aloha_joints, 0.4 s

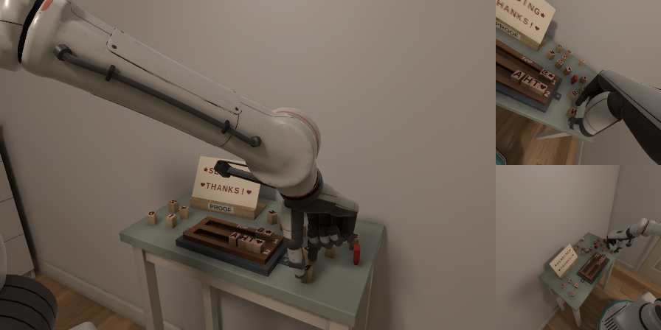R joints 20 -9 129 27 40 -73, 519 -69 867, 0 -1 -100, 96 27 0, 18, tips 21 38 176, 22 94 178, 9 62 105, -14 58 94, -31 56 85. Torso joints 352. Base. Camera 115 -397 1238, 60 73 -33, 77 -64 -3
[0.352, -0.161, 2.250, 0.472, 0.703, -1.274, 0.14, 0.021, 0.038, 0.176, 0.022, 0.094, 0.178, 0.009, 0.062, 0.105, -0.014, 0.058, 0.094, -0.031, 0.056, 0.085, 0.352, 0.000, 0.000, 0.000]

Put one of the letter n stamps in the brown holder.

[0.352, -0.148, 2.267, 0.507, 0.675, -1.299, 0.01, 0.021, 0.051, 0.177, 0.023, 0.083, 0.178, 0.009, 0.062, 0.105, -0.014, 0.058, 0.094, -0.030, 0.056, 0.085, 0.352, 0.000, 0.000, 0.000]
